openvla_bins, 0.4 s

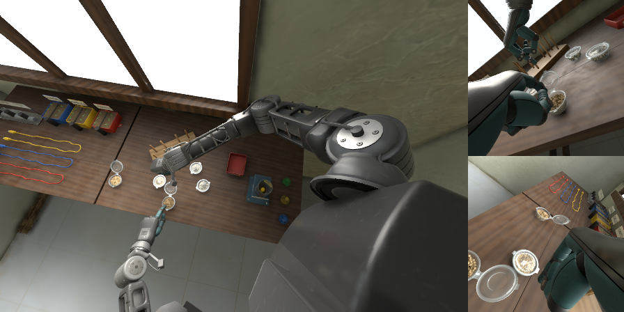R -310 81 789, -1 36 93, -99 -14 4, 0, tips 21 44 80, 18 47 124, 6 44 74, -10 40 66. L -318 286 748, -2 12 99, 3 99 -12, 0, tips 33 -78 95, 29 -110 121, 6 -40 64, -10 -38 59. Base. Camera 859, 0 -36 -93

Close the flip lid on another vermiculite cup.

134 134 138 128 128 128 0 128 128 128 128 128 128 128 128 128 128 128 128 126 131 142 128 130 129 0 128 128 128 128 128 128 128 128 128 128 128 128 128 128 128
